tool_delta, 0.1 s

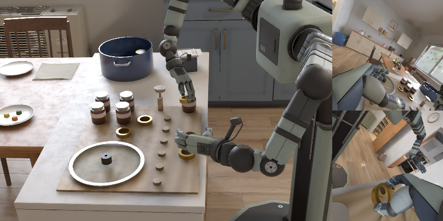R 38 875 1641, 7 98 -17, 41 -19 -89, 50, tips 12 10 105, 21 72 105, 5 73 105, -8 35 47. L 43 740 1184, -11 14 98, 99 0 11, 71, tips 12 2 104, 17 -80 105, 3 -81 105, -11 -81 103. Base. Camera 1792, -2 49 87, 100 5 0

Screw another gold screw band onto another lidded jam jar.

R528446480496506476485t503539487i498478497m500477494r500501499 L500500500500500500501t500500500m500499500r500500500 B500500500
